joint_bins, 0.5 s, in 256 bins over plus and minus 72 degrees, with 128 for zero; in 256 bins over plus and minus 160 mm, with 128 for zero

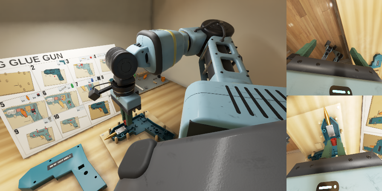R joints 34 110 12 137 110 -81 -10, 356 -355 59, 0 0 -100, 85 -53 0, 17. L joints 150 53 -83 112 -68 107 -92, 455 252 167, 0 0 -100, 41 -91 0, 110. Torso joints 230. Base. Head -70 34. Camera 197 -84 368, 28 -78 -55, -94 -34 0

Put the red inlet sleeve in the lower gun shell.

128 126 126 130 125 129 130 28 128 128 128 128 128 128 128 255 128 128 128 128 128 128
